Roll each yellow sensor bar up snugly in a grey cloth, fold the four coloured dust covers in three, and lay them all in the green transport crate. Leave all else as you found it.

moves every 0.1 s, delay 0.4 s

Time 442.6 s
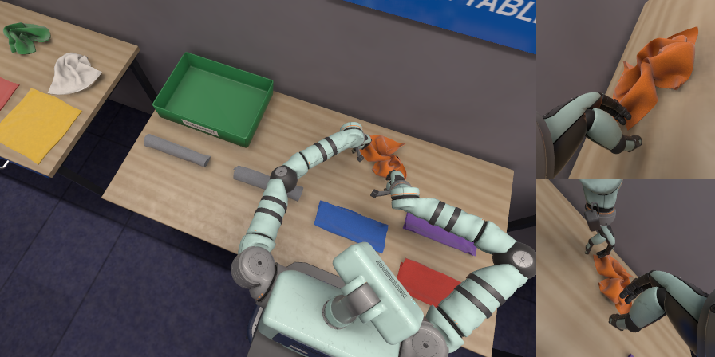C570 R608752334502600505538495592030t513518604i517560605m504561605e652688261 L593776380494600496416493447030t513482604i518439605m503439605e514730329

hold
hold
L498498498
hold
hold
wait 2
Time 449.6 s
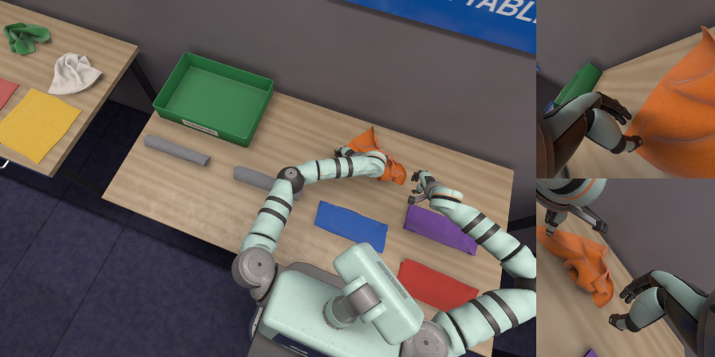C570 R631750332501600505519495598030t513518604i517560605m504561605e664692244 L576774367497600503560504420030t513482604i518440605m503439605e519727328

hold
L497503500500500500500t500502501
hold
Lt500503501
hold
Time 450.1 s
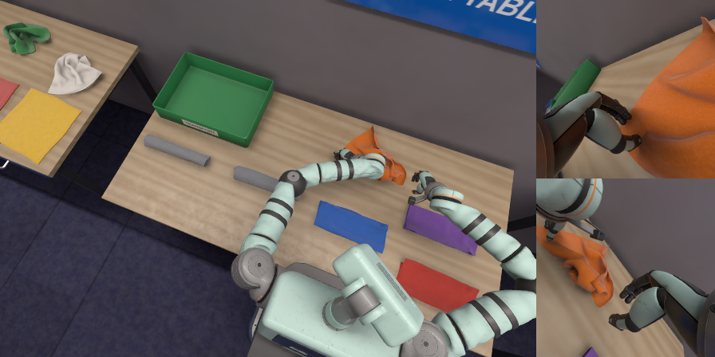C570 R631750332501600505519495598030t513518604i517560605m504561605e664692244 L577778367498600504561504421028t513480604i518440605m503439605e520729327

hold
R498498501 Lt500503501
hold
hold
hold
L498505500498500499500t500503501
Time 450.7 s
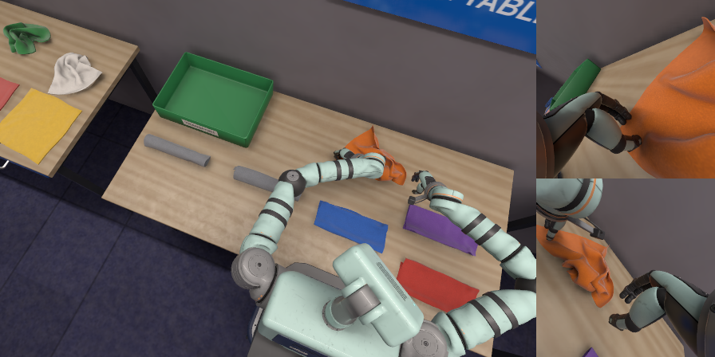C570 R631750332501600505519495598030t513518604i517560605m504561605e664692244 L577778367498600503561504421029t513481604i518440605m503439605e519729327

L498506500495501497500
L498505500
hold
Lm500499501
hold
Lt500497500i500501501m500501501
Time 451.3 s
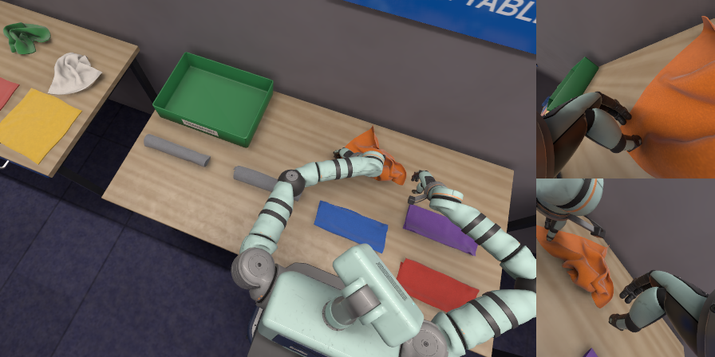C570 R631750332501600505519495598030t513518604i517560605m504561605e664692244 L576778368501600499560499420030t513482605i518440605m503440605e518729327

L498504500t500494500i500504501m500504501
L498503500i500504500
L498503500499500500500t500493499i500505500m500505500
L497502500t500494500i500506500m500505500
L497502500t500494500m500505500
L497502500t500495500i500506500m500505500
L497502500t500494500i500506500m500505500
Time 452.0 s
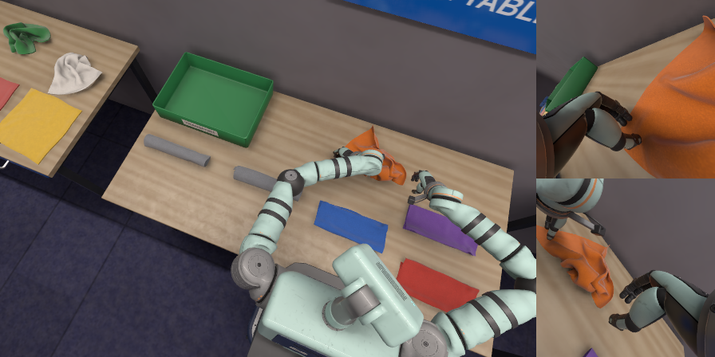C570 R631750332501600505519495598030t513518604i517560605m504561605e664693244 L576778368500600499560499420023t513478605i517443605m503443605e518729327

L498502500t500494500i500506500m500505500
Lt500494500i500506500m500505500
Lt500493500i500506500m500505500
Lt500493499i500507499m500505500
Lt500492499i500502499m500506500
